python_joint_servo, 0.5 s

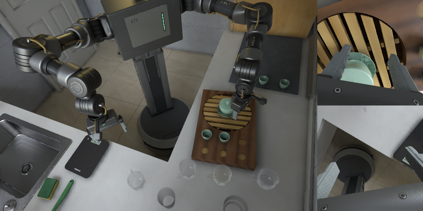R joints 120 38 -124 95 -74 22 143, 550 -342 297, 0 0 -100, 0 -100 0, 110. L joints 92 26 -113 79 -68 6 -12, 591 256 118, 0 -1 -100, 42 -91 1, 62. Torso joints 777. Base. Camera 1067 -204 1010, -62 10 -78, 35 92 -16
right.servo_j([2.101, 0.662, -2.168, 1.660, -1.283, 0.388, 2.500])
right.gripper.move(0.110)
left.servo_j([1.613, 0.457, -1.977, 1.380, -1.189, 0.107, -0.205])
left.gripper.move(0.062)
torso.move(0.777)
base.move(0.000, 0.000, 0.000)

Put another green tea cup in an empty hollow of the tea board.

right.servo_j([2.096, 0.664, -2.168, 1.662, -1.279, 0.382, 2.502])
left.servo_j([1.634, 0.856, -2.013, 1.741, -1.177, -0.024, -0.272])
torso.move(0.779)
